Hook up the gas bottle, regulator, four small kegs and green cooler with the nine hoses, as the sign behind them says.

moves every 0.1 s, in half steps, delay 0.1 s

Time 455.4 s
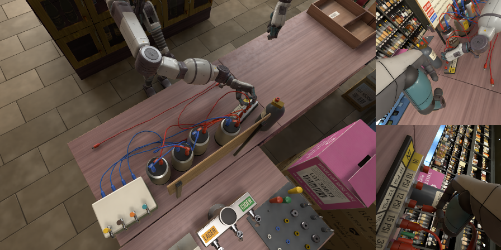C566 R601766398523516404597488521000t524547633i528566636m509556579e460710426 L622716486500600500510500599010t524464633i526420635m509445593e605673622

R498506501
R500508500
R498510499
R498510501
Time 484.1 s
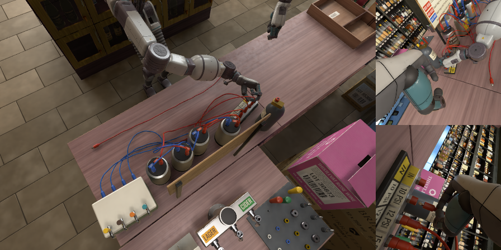C566 R610766406521512403598494521000t525547633i528564636m509556579e470712432 L622716486500600500510500599010t524464633i526420635m509445593e605673622

R500508500
R500508500
R500510500
R498510499
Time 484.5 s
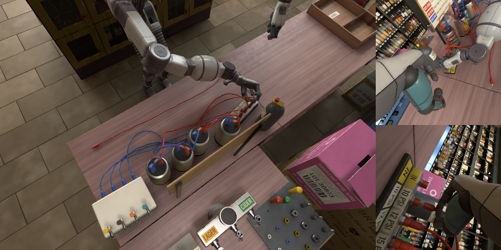C566 R610767406521512403598494521000t525547633i528564636m509556579e470713433 L622716486500600500510500599010t524464633i526420635m509445593e605673622

R498514499t501511495i502489493e503502503
R500514500t501513494i502487492
R501512498t501514493i502486491
R499512498t502516491i502484489
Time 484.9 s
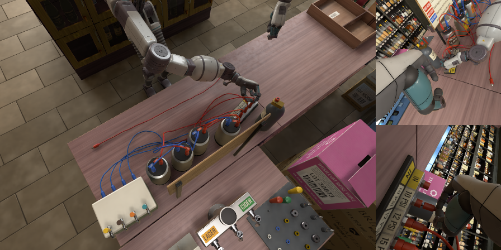C566 R610769406522512403598494521000t525547633i530564636m509556579e471713433 L622716486500600500510500599010t524464633i526420635m509445593e605673622

R501500498t502518490i502482488
Rt502519489i503482487
hold
hold
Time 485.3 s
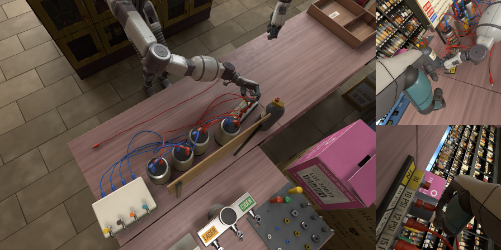C566 R610769406521513403598494521000t525548633i528564636m509556579e470713433 L622716486500600500510500599010t524464633i526420635m509445593e605673622

hold
hold
R497506497t502516491i503484489m500500499
R497512497t501512494i502487492m500501498
R496520499t501509496i502490494
